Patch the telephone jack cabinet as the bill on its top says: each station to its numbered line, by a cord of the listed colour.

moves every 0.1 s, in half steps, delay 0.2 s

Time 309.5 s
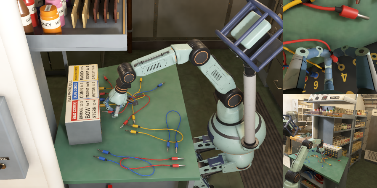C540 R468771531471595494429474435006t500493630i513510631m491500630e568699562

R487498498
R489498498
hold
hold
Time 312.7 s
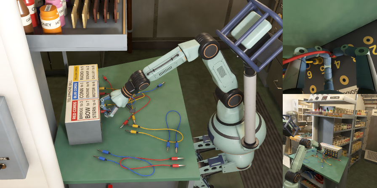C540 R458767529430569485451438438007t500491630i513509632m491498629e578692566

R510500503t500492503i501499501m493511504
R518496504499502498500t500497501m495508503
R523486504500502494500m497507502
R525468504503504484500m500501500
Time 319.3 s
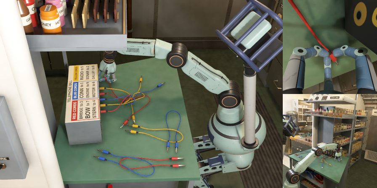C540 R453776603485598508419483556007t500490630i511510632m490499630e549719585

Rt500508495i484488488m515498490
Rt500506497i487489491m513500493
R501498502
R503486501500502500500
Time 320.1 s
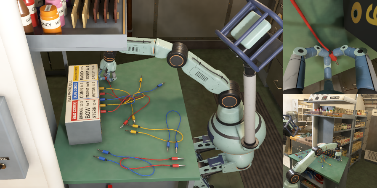C540 R454773603485598508420483557008t500490631i512510633m490499631e549718585

R582438515495530491500t500507496i485489489m513499492
R583444500494522489500t500507495i485488488m514499491
R574452475498506488500t500509494i483487486m516498489
R565460445502486489500t500510493i482486484m517497487
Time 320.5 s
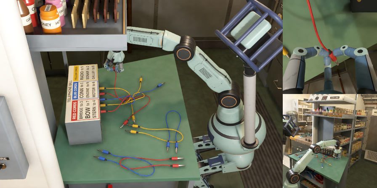C540 R468759606490599507431488572008t500490631i512510633m490499631e559707585

R555468423507470489500
R544472420509458488500i481486484m518497487
R529474432507452491500
R499476462504442499500
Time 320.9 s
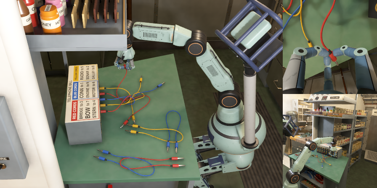C540 R483750596497600508425492566007t500490631i511510633m490498631e571697579

R474480492502434506500
R458486502501430508500
R457488492500426511500
R472494457501430515500
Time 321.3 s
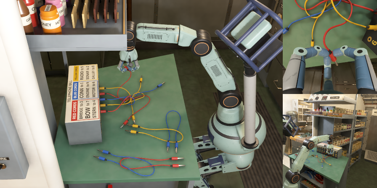C540 R484744587494599511404491528007t500490631i511510633m490498631e574695576

R489500423504434518500
R500502400505438519500t500509494i483487486m517498489
R502504393502438518500t500510493i482486485m518497487
R500512400500442517500
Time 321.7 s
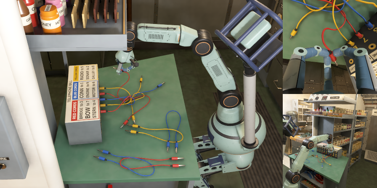C540 R477743578479598506405481476007t500490631i511510633m490498631e577693575

R494520417499452515500
R481534447498466511500i482486484
R470544475498480507500t500509494i484487486m516498489
R461542493499492503500t500510493i483486485m517497488
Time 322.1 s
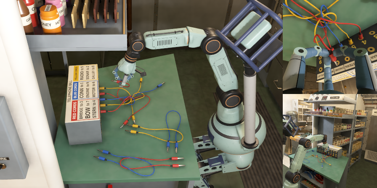C540 R477745556466594496427471438007t500490631i511510633m490498631e584689572

R458528496498498501500t500507496i486488489m514500492
R466516500
R477508500
hold
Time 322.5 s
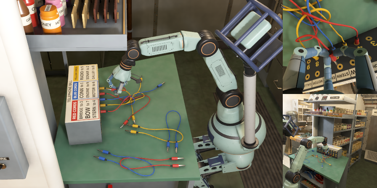C540 R469753552464593491434468432007t500490631i511510633m490498631e578692571

hold
R500498500
hold
hold
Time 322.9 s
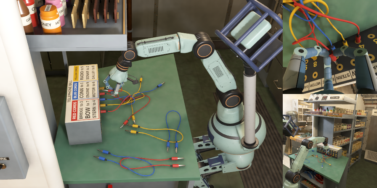C540 R466754552464593491434468432007t500490631i511510633m490498631e575694570

R494498500499498498500
R483496500501494496500
R480496497501494496500
R482498496
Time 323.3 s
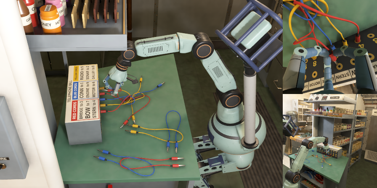C540 R465754552465593491434469432007t500490631i511510633m490498631e574695570

R487496498
R489498500
R493498498
hold
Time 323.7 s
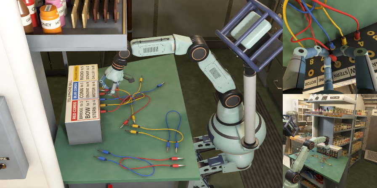C540 R461753552467594490435470430007t500490631i511510633m490498631e569698570

hold
Rt500508494i484488486m515499490
R498496501501500502500
R498492501499500504500
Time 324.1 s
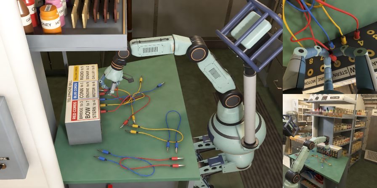C540 R461753552467594490435470430007t500490631i511510633m490498631e568699569

R497490499497500510500t500509494i482487485m516498489
R495490498495500517500t500508494i483487486m515499490
R493492498494500524500t500509494i483487485m516498489
R491496499493500528500t500510493i481486483m518497487
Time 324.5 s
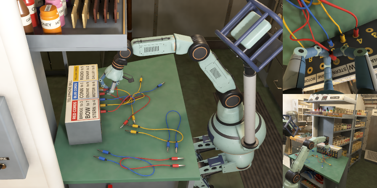C540 R460752551462592489437466430007t500490631i511510633m491498631e570698570

R491500499492500531500t500509494i483486485m517498489
R491500499493500532500t500507495i485486487m514500491
R489500500492500531500i486487488
R487500500492500526500t500509494i485486486m515500489
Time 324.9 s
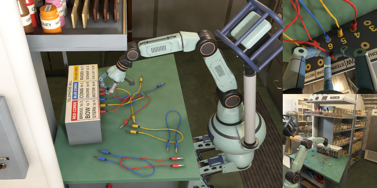C540 R458751551444581484446449433007t500490631i510511633m491497631e578692571

R489500500495502517500t500510494i483485485m517500488
Ri482485483m518499487
hold
hold
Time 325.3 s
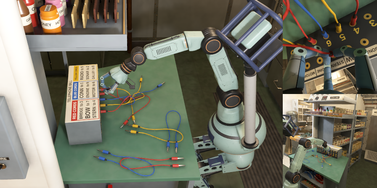C540 R457750551432571481454439435007t500490630i510510633m491497631e584689572

R485500499499500503500
R476500498499500504500
R473500497499500504500
R476500498499500504500
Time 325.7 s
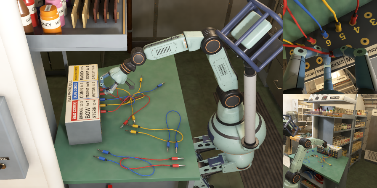C540 R455750551431570481455438436007t500490630i510510633m491497631e584689572

Rt500511494i482486485m517499488
R480500499
hold
hold
R489500500t500506497i490493493m509499494
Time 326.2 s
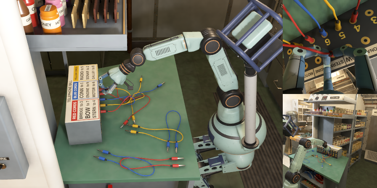C540 R454750550430568481456437436008t500489630i511509633m491496630e583690572

R496500501t500501500i499500500m501500500
R498500501t500498500i502501500m498501500
R498502501t500496500i503501500m497502500
R504502501
R514500503t500499500
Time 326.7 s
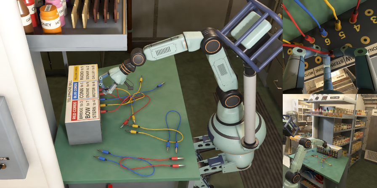C540 R455750550429568481457437436010t500487630i512510634m490496631e584689572

R520494503499500498500t500502500
R524484502500502494500
R524470502504506482500t500500501i500499500m496506501
R524454502505510473500t500498501m497508501
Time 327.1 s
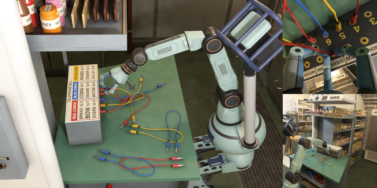C540 R457750551430568481456437436014t500485630i514511633m488498631e586688573

R523446504506512468500t500497502i501498500m498508502
R521448505507512468500i501498499m499506501
R516458503505512473500
R510470503504508482500
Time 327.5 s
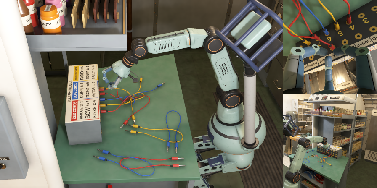C540 R463741552441580487442448437016t500484631i514510633m486505632e586688572

R505486502503504490500
R502496499
hold
hold
